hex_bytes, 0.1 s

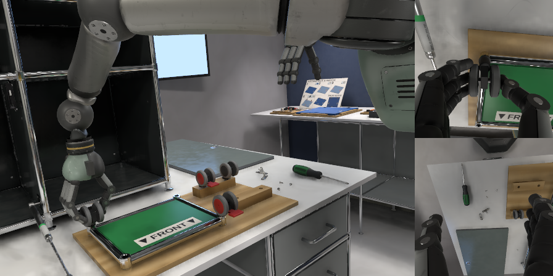R 278 26 965, 0 100 0, -78 0 -62, 126, tips 0 -75 145, 23 74 147, 0 74 147, -23 74 147. L -306 292 729, -1 100 -1, 78 1 62, 35, tips 0 27 144, 23 -24 147, 0 -25 146, -23 -24 146. Base. Camera 371, -2 19 98, 100 9 0

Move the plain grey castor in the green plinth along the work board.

8068007FE8008008000008008008008008008008008008008008008007FB7FE7ED800800800D8E800800800800800800800800800800800800800800800
